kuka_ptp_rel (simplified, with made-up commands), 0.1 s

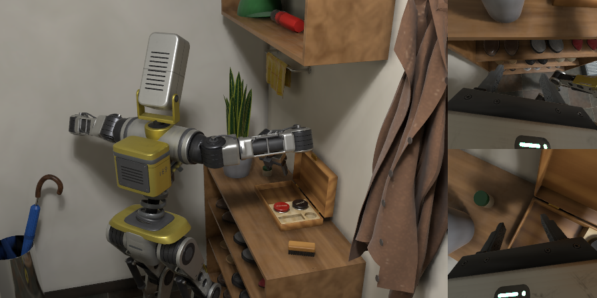R joints 99 55 -117 110 -121 59 75, 507 -259 98, 48 -6 -88, -13 -99 0, 74. L joints 51 72 -73 135 64 -44 1, 359 142 96, 34 -55 -76, -88 -48 -4, 75. Torso joints 406. Base. Camera -1249 -1000 1054, 79 45 -41, 49 -87 -1

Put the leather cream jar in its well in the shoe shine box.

R: PTP_REL {A1 -0.66, A2 -2.28, A3 0.51, A4 -3.86, A5 3.21, A6 -3.51, A7 -7.95}
